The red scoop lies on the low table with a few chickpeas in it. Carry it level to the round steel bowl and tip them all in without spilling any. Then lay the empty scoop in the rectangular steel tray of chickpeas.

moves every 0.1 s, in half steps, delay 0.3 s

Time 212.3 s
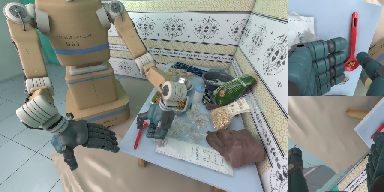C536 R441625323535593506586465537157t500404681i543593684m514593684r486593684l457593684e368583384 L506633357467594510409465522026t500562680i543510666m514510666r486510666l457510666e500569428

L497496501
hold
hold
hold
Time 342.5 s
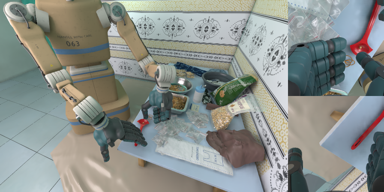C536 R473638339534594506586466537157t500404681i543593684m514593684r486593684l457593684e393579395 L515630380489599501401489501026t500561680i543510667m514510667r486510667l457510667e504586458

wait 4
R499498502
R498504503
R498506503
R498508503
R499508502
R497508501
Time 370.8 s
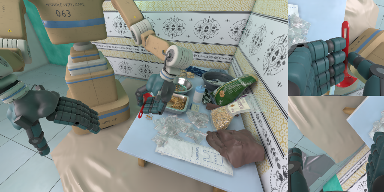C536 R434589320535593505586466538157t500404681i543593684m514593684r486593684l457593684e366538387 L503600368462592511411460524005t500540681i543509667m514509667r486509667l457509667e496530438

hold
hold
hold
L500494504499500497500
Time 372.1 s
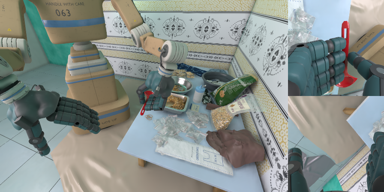C536 R434590320535594506586466537157t500404681i543593684m514593684r486593684l457593684e366538386 L507600374474596509408473527005t500540681i543509667m514509667r486509667l457509667e495541448

L545494574498508485500
L549496579498508492500
L550500582499506497500
L551504580502506501500
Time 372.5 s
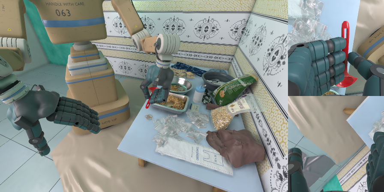C536 R434590320535594506586466537157t500404681i543593684m514593684r486593684l457593684e366538386 L515599386489599506406488532005t500540681i543509667m514509667r486509667l457509667e498548463

L550508577502506501500
L550512577500504500500
L550518577503504499500
L550522577503506499500
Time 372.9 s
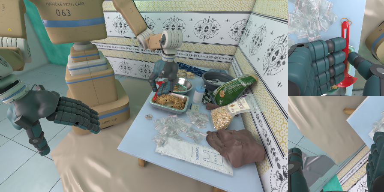C536 R434590320535594506586466537157t500404681i543593684m514593684r486593684l457593684e366538386 L526600403492599505408490537005t500540681i543509667m514509667r486509667l457509667e506548480

L549522576500506500500
L549524576500504500500
L548524573500504500500
L546522572500506500500
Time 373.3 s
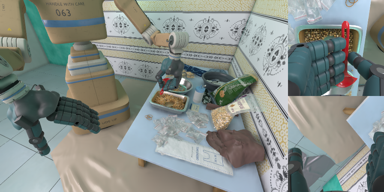C536 R434590320535594506586466537157t500404681i543593684m514593684r486593684l457593684e366538386 L537605420492599507409490541005t500540681i543509667m514509667r486509667l457509667e513545496

L543520570
L540518561499504497500
L535514553501504498500
L529510544
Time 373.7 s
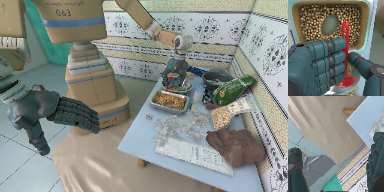C536 R434590320535594506586466537157t500404681i543593684m514593684r486593684l457593684e366538386 L548611436492599507411490544005t500540681i543509667m514509667r486509667l457509667e518539509

L522506536500502500500
L514502526
L508498517
L504498509
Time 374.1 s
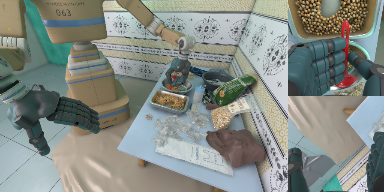C536 R434590320535594506586466538157t500404681i543593684m514593684r486593684l457593684e366538386 L555615447492599507412490546005t500540681i543509667m514509667r486509667l457509667e520536515

hold
hold
hold
hold
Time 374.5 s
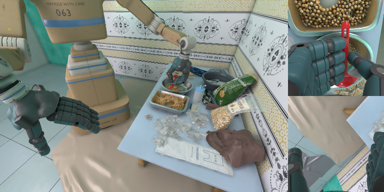C536 R434590320535594506586466538157t500404681i543593684m514593684r486593684l457593684e366538386 L557616450492599507412490546005t500540681i543509667m514509667r486509667l457509667e520535516

hold
hold
hold
L498498499499502497500
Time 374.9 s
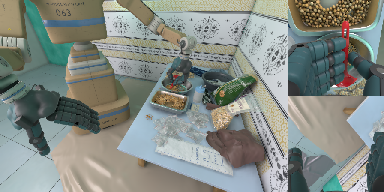C536 R434590320535594506586466538157t500404681i543593684m514593684r486593684l457593684e366538386 L557616450492599507412490546005t500540681i543509667m514509667r486509667l457509667e520535516

L498500499498502496500
L497502501497502493500
L499504502495504492500
L499506502493506488500
L496508502494508484500
L494508501493510481500
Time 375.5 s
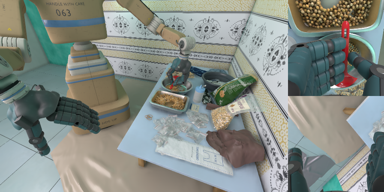C536 R434590320535594506586466537157t500404681i543593684m514593684r486593684l457593684e366538386 L557617449496600505413494548005t500540681i543509667m514509667r486509667l457509667e519536518

L494506501493510481500
L494502501492510483500
L493500500491508485500
L494500501491506487500
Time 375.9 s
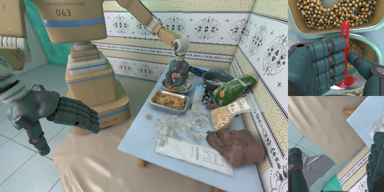C536 R434590320535594506586466537157t500404681i543593684m514593684r486593684l457593684e366538386 L557619449508600500416506554005t500540681i543509667m514509667r486509667l457509667e515538524

L497498501494506491500
L497496501496504495500
L497496501498502496500
hold
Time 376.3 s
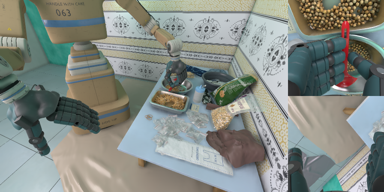C536 R434590320535594506586466537157t500404681i543593684m514593684r486593684l457593684e366538386 L556620449518598494420518557005t500540681i543509667m514509667r486509667l457509667e512539529

hold
hold
L498496503498502499500
L498494503499504497500
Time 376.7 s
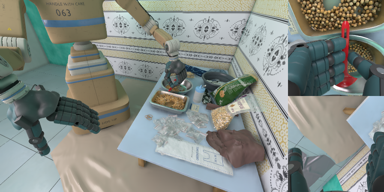C536 R434590320535594506586466538157t500404681i543593684m514593684r486593684l457593684e366538386 L556620449520598492422521558005t500540681i543509667m514509667r486509667l457509667e511539530

L494492506499506494500
L491490506498508492500
L489488510498510492500
L486488510498512489500
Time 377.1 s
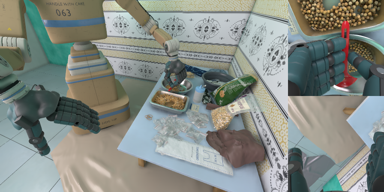C536 R434590320535594506586466538157t500404681i543593684m514593684r486593684l457593684e366538386 L556620450522597491424523560005t500540681i543509667m514509667r486509667l457509667e510538532

L488490511496514488500
L489490510496514488500
L488490507498514489500
L486490508498516489500
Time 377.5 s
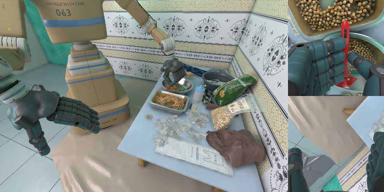C536 R434590321535594506586466537157t500404681i543593684m514593684r486593684l457593684e366538386 L554618452529595487431530566005t500540681i543509667m514509667r486509667l457509667e507538538

L486490508498516489500
L487488506498514489500
L488488504496512491500
L489488502498510492500
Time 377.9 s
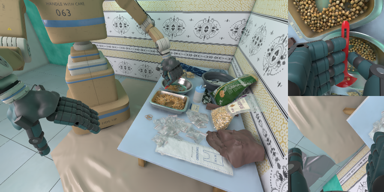C536 R434590320535594506586466537157t500404681i543593684m514593684r486593684l457593684e366538386 L551617453535592481442537573005t500540681i543509667m514509667r486509667l457509667e504537543

L491490504499506494500
L494494501499504497500
L499496502
hold
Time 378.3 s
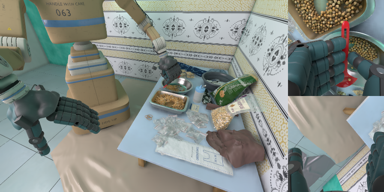C536 R434590320535594506586466537157t500404681i543593684m514593684r486593684l457593684e366538386 L549615454539589477450541576005t500540681i543509667m514509667r486509667l457509667e501536547

hold
hold
hold
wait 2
L497498501497500501500
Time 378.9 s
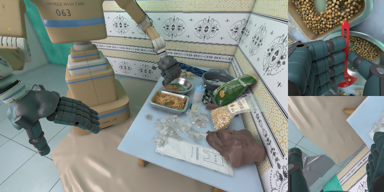C536 R434590320535594506586466538157t500404681i543593684m514593684r486593684l457593684e366538386 L549615454539589477451541577005t500540681i543509667m514509667r486509667l457509667e501536547

L498500499494500501500
L498504499489500502500
L498506496483500504500
L499508497478500505500
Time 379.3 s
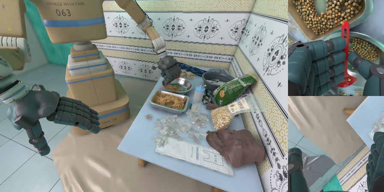C536 R434590321535594506586466538157t500404681i543593684m514593684r486593684l457593684e366538386 L549616454538589475451542576005t500540681i543509667m514509667r486509667l457509667e501536548

L498506496472500506500
L498504496470500507500
L498502499467498507500
L502496501465496506500
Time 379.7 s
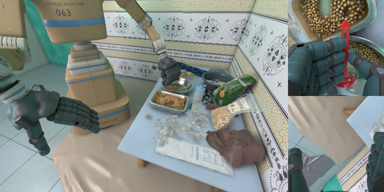C536 R434590321535594506586466537157t500404681i543593684m514593684r486593684l457593684e366538386 L549618452535585461449552568005t500540681i543509667m514509667r486509667l457509667e500533552

L502490504465494503500
L505486508464494501500
L508482510463492498500
L509480513464492496500
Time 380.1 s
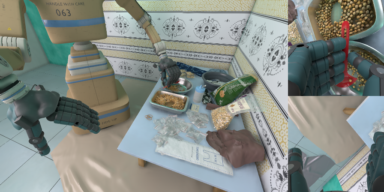C536 R434590321535594506586466537157t500404681i543593684m514593684r486593684l457593684e366538386 L549618452533575442445565552005t500540681i543509667m514509667r486509667l457509667e498529558

L505480515466492497500
L502480515467492496500
L499480516465492495500
L498480518465490492500
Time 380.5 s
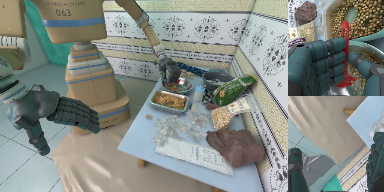C536 R434590321535594506586466537157t500404681i543593684m514593684r486593684l457593684e366538386 L551614454537557426443576530005t500540681i543509667m514509667r486509667l457509667e492529562

L498482518467488493500
L498484518467488493500
L497486519467488493500
L494486520468488491500
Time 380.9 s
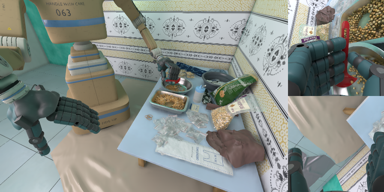C536 R434590321535594506586466537157t500404681i543593684m514593684r486593684l457593684e366538386 L552611458545535418445583506005t500540681i543509667m514509667r486509667l457509667e484533563

L494486520468488491500
L492488521469488490500
L489490521470488488500
L487488520470488483500
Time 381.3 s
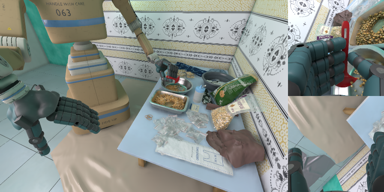C536 R434590320535594506586466537157t500404681i543593684m514593684r486593684l457593684e366538386 L551608462553512416451585480005t500540681i543509667m514509667r486509667l457509667e476540560

L486488517471488482500
L486488515474488481500
L486488510479488482500
L490490505484490485500
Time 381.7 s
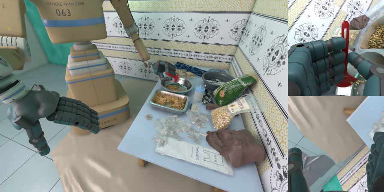C536 R434590320535594506586466537157t500404681i543593684m514593684r486593684l457593684e367538386 L549606467560487421463583458005t500540681i543509667m514509667r486509667l457509667e470548553

L492492502487492487500
L493492500492496490500
L494494501494498494500
L497494501497498498500
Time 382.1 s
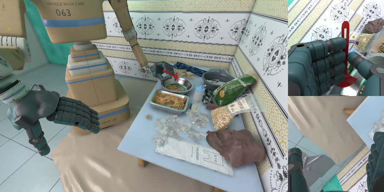C536 R434590320535594506586466538157t500404681i543593684m514593684r486593684l457593684e367538386 L546604468563470429476580445005t500540681i543509667m514509667r486509667l457509667e469554544

hold
hold
hold
L498494499502502501500
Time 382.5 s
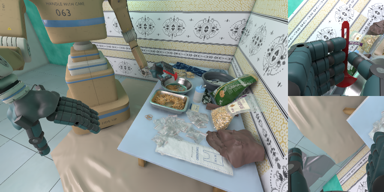C536 R434590320535594506586466538157t500404681i543593684m514593684r486593684l457593684e367538386 L546604468564467430478579443005t500540681i543509667m514509667r486509667l457509667e468555542

L500490496506502502500
L501486491511504505500
L500484486516508505500
L497484479522512507500
L496486473525514509500
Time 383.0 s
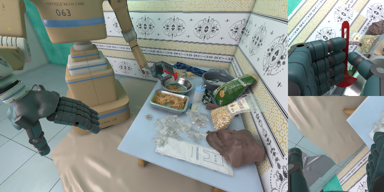C536 R434590321535594506586466537157t500404681i543593684m514593684r486593684l457593684e367538386 L546603468563470429477581445005t500540681i543509667m514509667r486509667l457509667e468553546

L494490468531516510500
L494494465536518511500
L493498462539520513500
L493504460539520513500
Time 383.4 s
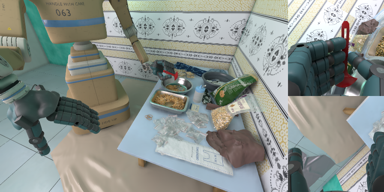C536 R434590321535594506586466537157t500404681i543593684m514593684r486593684l457593684e367538386 L546601462558486420468587462005t500540681i543509667m514509667r486509667l457509667e470546556

L492506457541518514500
L493508455540516516500
L495506456539512520500
L495506456537508524500
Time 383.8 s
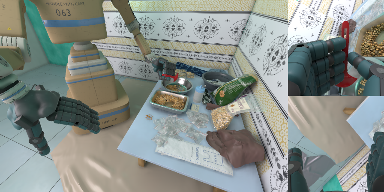C536 R434590321535594506586466538157t500404681i543593684m514593684r486593684l457593684e367538386 L544602453546516413456589493005t500540681i543509667m514509667r486509667l457509667e478537563

L495504459535500527500
L499502464534492529500
L503498469529484528500
L503502473525478532500
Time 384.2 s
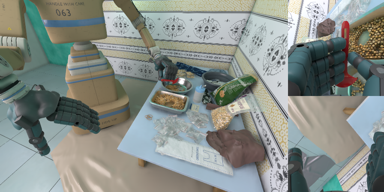C536 R434590320535594506586466538157t500404681i543593684m514593684r486593684l457593684e367538386 L543606443534547418442579521005t500540681i543509667m514509667r486509667l457509667e490532561

L506502480520472532500
L507502481517470530500
L505504482512468529500
L502506482509466527500
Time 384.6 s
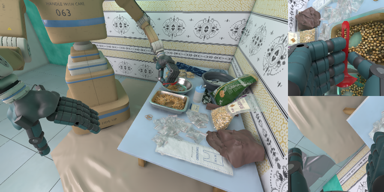C536 R434590320535594505586466538157t500404681i543593684m514593684r486593684l457593684e366538386 L544608437531569435423558525005t500540681i543509667m514509667r486509667l457509667e499532553

L498508485506466528500
L496510483506466528500
L495512485506464528500
L495512485504464527500
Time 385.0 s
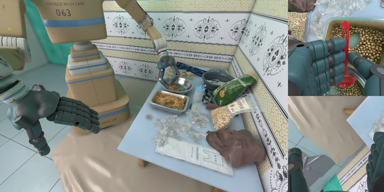C536 R434590320535594506586466538157t500404681i543593684m514593684r486593684l457593684e366538386 L545610433528581448408538508005t500540681i543509667m514509667r486509667l457509667e503537544

L497512486506464525500
L498514489506464525500
L499514490507462523500
L500512493509462523500
